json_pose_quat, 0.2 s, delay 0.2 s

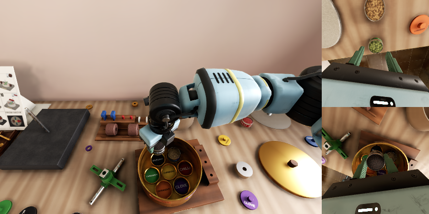R 413 12 142, 10 10 -99, 66 -75 -1, 48. L 214 788 75, 0 0 -100, -38 -93 0, 62. Base. Head 0 44. Camera 167 0 554, 72 0 -69, 0 -100 0
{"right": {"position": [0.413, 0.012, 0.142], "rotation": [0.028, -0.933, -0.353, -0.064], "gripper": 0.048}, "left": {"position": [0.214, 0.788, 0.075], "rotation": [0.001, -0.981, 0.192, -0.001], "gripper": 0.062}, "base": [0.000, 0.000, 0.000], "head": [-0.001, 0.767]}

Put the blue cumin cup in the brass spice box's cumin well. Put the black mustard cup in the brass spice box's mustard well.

{"right": {"position": [0.415, 0.012, 0.083], "rotation": [0.028, -0.933, -0.353, -0.063], "gripper": 0.038}, "head": [0.000, 0.767]}
